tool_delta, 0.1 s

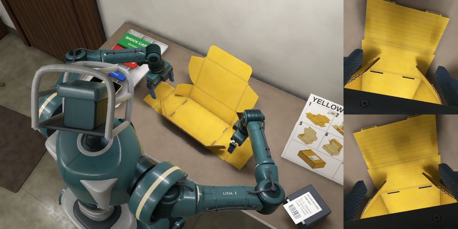R 223 1284 688, -9 99 12, -66 3 -75, 110. L -89 1284 959, 12 99 -8, 65 -2 76, 110. Base. Camera 1366, -3 84 54, 100 4 0

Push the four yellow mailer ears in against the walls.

R489502536504500500487 L492499535497500500487 B500500500
